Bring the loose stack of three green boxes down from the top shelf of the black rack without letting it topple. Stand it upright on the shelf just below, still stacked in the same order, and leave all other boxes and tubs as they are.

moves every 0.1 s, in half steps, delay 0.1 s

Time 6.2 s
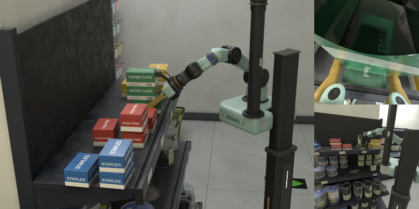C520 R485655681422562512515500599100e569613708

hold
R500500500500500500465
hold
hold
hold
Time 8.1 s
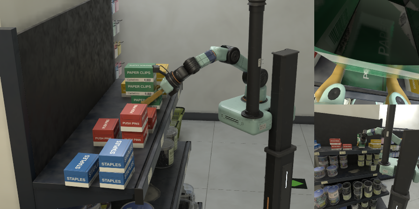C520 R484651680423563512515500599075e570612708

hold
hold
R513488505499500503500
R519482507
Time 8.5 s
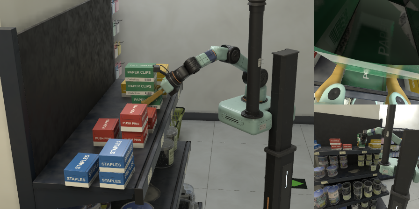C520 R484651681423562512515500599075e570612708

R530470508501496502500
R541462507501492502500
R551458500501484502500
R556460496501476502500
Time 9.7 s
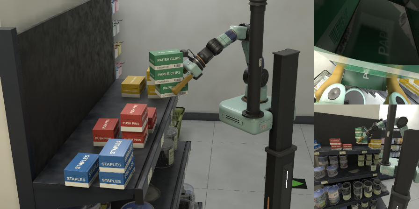C520 R509636672426562473465499594075e589594723

R545484468498466501500
R546484467498468501500
R549484464497470499500
R550482461497472499500
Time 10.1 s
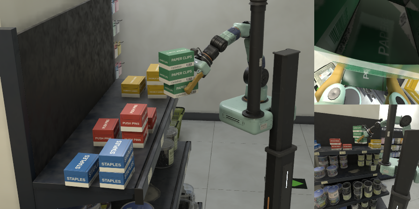C520 R518634665435562456443499582075e593592727

R550482461498478501500
R546484467498484501500
R535486477
R524490484
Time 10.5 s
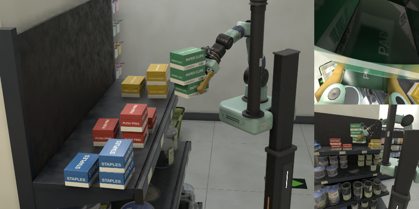C520 R528631657442562447432499574075e595591728

R512492492498498501500
hold
hold
hold
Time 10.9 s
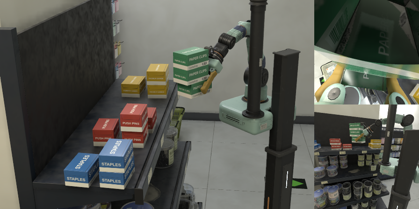C520 R529631655443562447431499573075e596591727

hold
R504494503498500501500
R504496503
R504502503e501506502
R504508503e501514502
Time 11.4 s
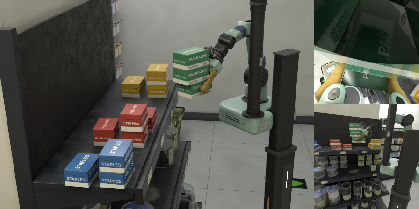C520 R529631655443562446432500573075e596591727

R504516503e501522502
R504522503e501528502
R504528503e501536502
R504534503e501540502
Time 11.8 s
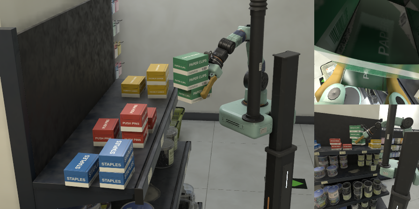C520 R529636655443562446431500573075e596596727

R502542504e501542502
R502548504e501542502
R504544505e501542502
R504540503e501542502
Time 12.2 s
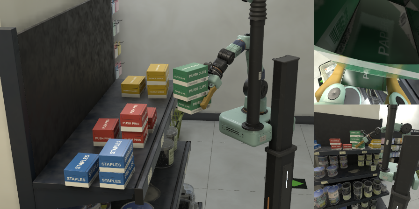C520 R529646656443562446431500573075e595605727

R504536503e501542502
R504536503e501542502
R504534503e501542502
R504536503e501542502
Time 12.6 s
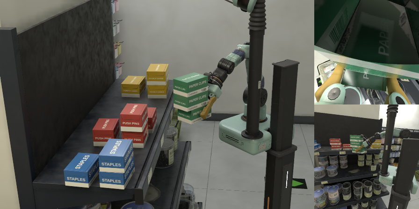C520 R529657656443562446432500573075e595614727

R504538503e501542502
R504536503e501542502
R504536503e501542502
R504534503e501542502
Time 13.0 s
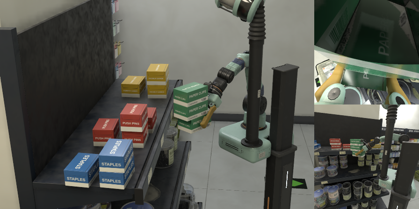C520 R529666656443562446432500573075e595624727

R504538503e501542502
R504536503e501542502
R504538503e501542502
R504536503e501542502
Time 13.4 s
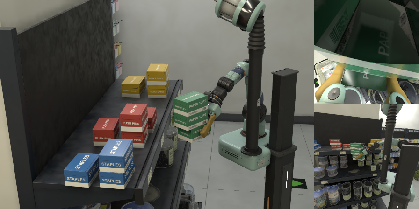C520 R529675656443562446432500573075e595633727

R504538503e501542502
R502536504e501542502
R502536504e501542502
R504534503e501542502
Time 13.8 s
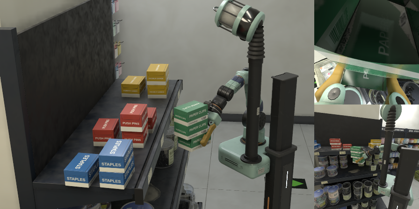C520 R529684656443562446431500573075e595642727

R504536503e501542502
R504536503e501542502
R504538503e501542502
R503536501e501542502
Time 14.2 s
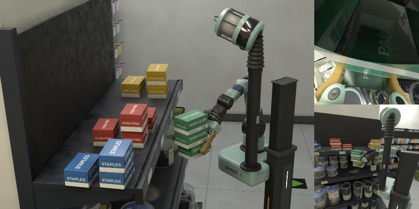C520 R529694656443562446432500573075e596651727

R503536501e500542500
R504538503e501542502
R502538504e501542502
R502534504e501542502
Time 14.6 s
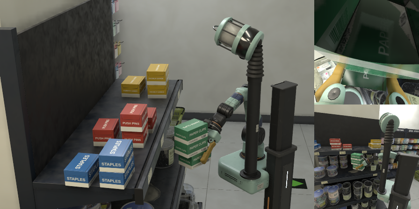C520 R530703656443562446431500573075e596661727

R504536503e501542502
R504536503e501542502
R503536501e501542502
R501530502e501542502
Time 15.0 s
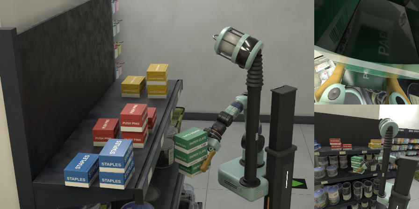C520 R530712656443562446431500573075e596670727

R504524503e501540502
R504518503e502530504
R504510503e500518500
hold
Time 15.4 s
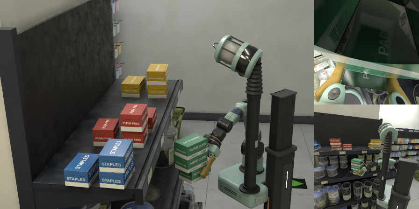C520 R530718656443562446431500573075e596678727

hold
R501496502
R495498504
R489498510498502501500
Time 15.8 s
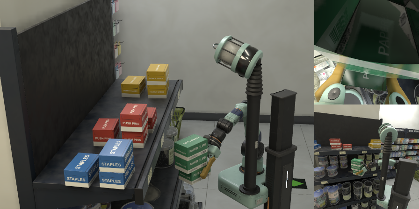C520 R529719656443562446431500573075e596679727

R477500517498508501500
R468502522499512503500
R462504522499518503500
R463504524499524503500
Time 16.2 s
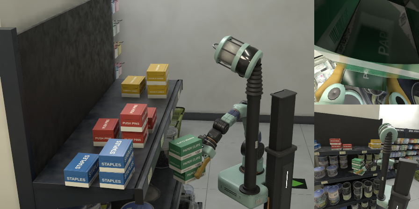C520 R523720659439562450436500577075e594680727

R463502524498528501500
R465502523500530500500
R466502522501530502500
R468500522500530504500
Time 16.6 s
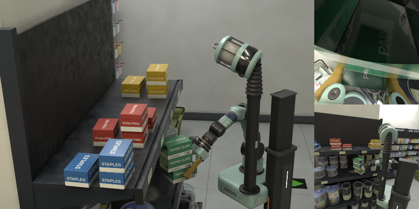C520 R515722663431562464454501589075e591681723

R471500523500532504500
R471500523499532503500
R472500520499532503500
R472502520501532502500
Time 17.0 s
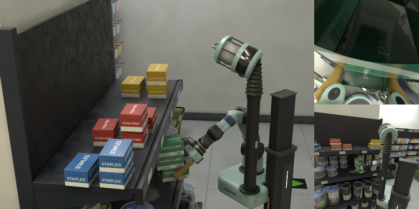C520 R507723668424562481476501597075e587684718

R470504521501530502500
R466504522502530504500
R466504522502530504500
R466506522499526503500
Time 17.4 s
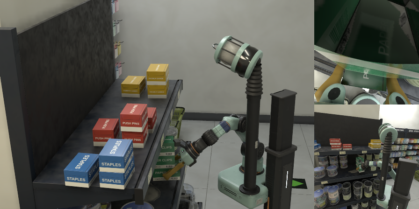C520 R500725672422562499499500600075e581689712

R466510522499522503500
R465514523501518502500
R471518518
R481520511
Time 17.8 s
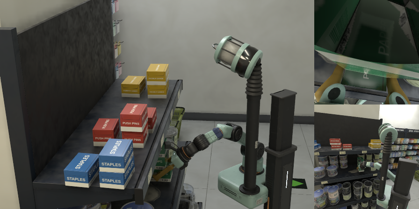C520 R492729676423562511514500599075e574697707

R492518506
R500516504
R504512503
R505506502499502503500
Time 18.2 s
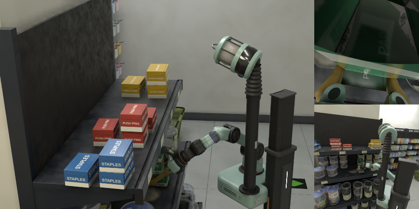C520 R489735677422562511514500599075e572699707

R505502502
hold
hold
hold
